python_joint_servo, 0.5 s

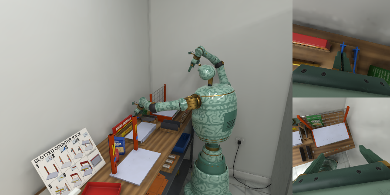R joints 145 31 -78 93 -127 142 -15, 416 -141 539, 49 0 -87, 39 -90 21, 110. L joints 81 41 -80 64 -148 79 35, 679 396 66, 43 25 -87, 48 -88 -1, 4. Torso joints 322. Base. Camera -935 1390 900, 77 -55 -31, -59 -81 -3
right.servo_j([2.537, 0.536, -1.360, 1.622, -2.225, 2.484, -0.255])
right.gripper.move(0.110)
left.servo_j([1.416, 0.714, -1.392, 1.109, -2.592, 1.374, 0.607])
left.gripper.move(0.004)
torso.move(0.322)
base.move(0.000, 0.000, 0.000)

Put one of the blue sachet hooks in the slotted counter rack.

left.servo_j([1.630, 0.796, -1.409, 1.209, -2.539, 1.590, 0.428])
left.gripper.move(0.000)
